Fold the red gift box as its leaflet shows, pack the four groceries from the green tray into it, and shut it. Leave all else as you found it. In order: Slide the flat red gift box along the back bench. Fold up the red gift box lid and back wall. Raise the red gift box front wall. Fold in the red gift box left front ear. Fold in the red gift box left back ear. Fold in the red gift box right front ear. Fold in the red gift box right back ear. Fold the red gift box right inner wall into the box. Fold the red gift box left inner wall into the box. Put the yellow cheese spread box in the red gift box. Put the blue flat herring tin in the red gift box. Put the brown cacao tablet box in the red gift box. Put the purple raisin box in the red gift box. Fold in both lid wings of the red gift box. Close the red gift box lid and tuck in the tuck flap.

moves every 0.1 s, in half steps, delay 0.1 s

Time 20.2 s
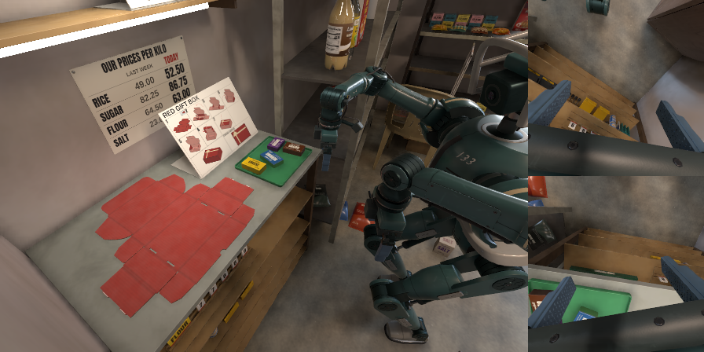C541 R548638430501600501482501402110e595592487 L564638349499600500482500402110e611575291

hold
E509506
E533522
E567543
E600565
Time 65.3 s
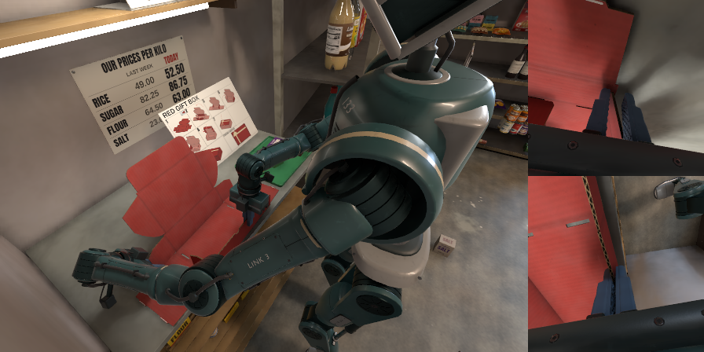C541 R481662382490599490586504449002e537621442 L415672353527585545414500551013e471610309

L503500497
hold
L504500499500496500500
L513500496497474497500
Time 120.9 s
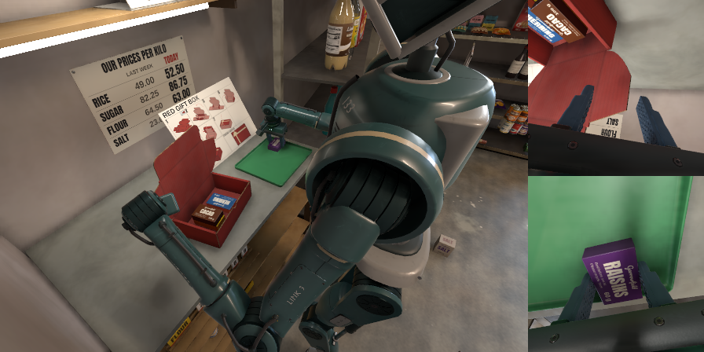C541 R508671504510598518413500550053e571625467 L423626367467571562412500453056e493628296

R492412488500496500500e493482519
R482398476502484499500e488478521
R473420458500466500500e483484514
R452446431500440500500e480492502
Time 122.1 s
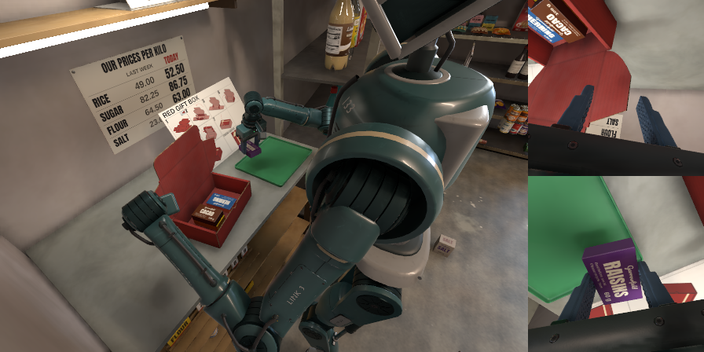C541 R480647463487598516424501435053e555620466 L423626367467571562412500453056e493628296

R434504374498464501500
R434506374500474500500
R436506375500478500500
R441514384500480500500
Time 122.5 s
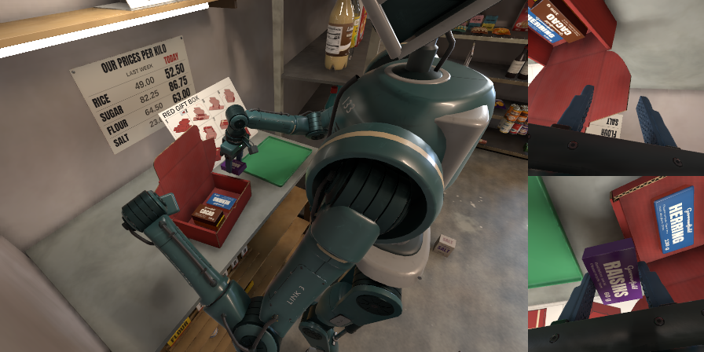C541 R464648434482598511452501413053e541618454 L423626367467571562412500453056e493628296

R451528402498484501500
R469556440499490502500
R488578474
R499574496
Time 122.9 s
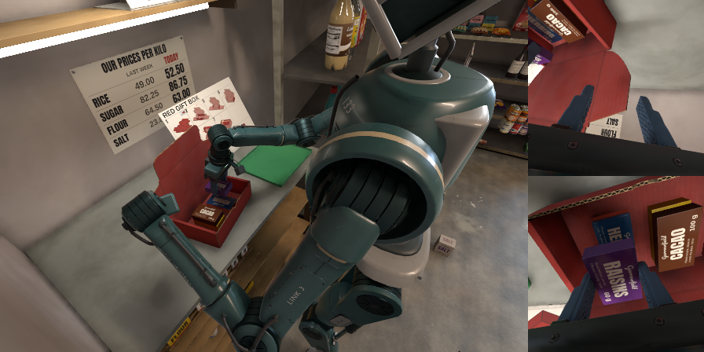C541 R454654414481598508462501407053e531616440 L423626367467571562412500453056e493628296

R501550502500500500500
R502524501
hold
hold
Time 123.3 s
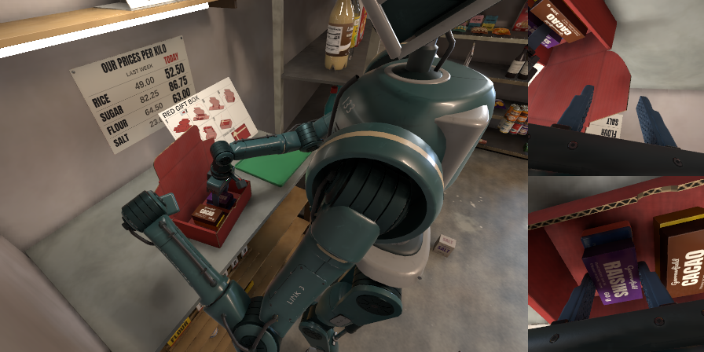C541 R454665413481598508463500407053e533619438 L423626367467571562412500453056e493628296

hold
hold
R501502502500500500514
hold
hold
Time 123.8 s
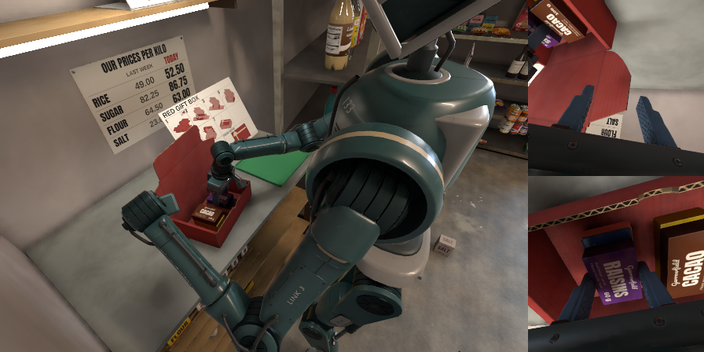C541 R454665413481598508463500407057e533619439 L423626367467571562412500453056e493628296

hold
R500492500
R500452500e490484514
R502412508501498502489
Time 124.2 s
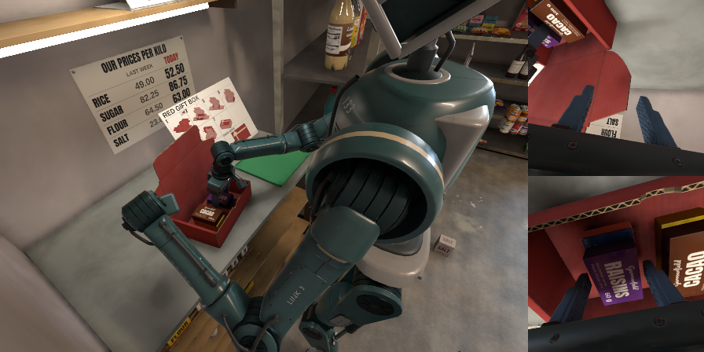C541 R454665413481598508463500407067e533619439 L423626367467571562412500453056e493628296

R512406532502490512500
R526424559505480524500
R541444586506472534500
R547452599508468539500
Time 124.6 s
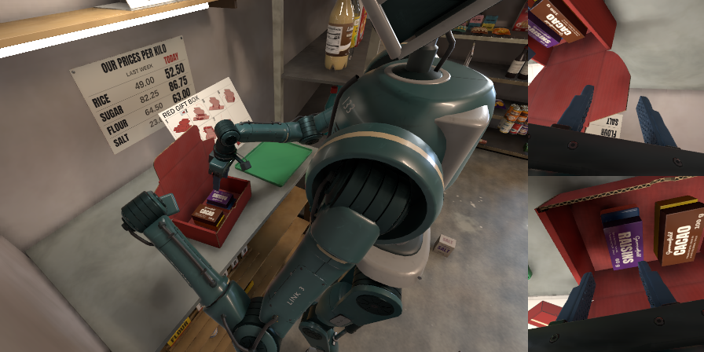C541 R457648420472596508470499405056e536617449 L423626367467571563412501453056e493628296

R547458605508464539500
R538456597508462539500
R506452575504458534500
R473448554501454529500
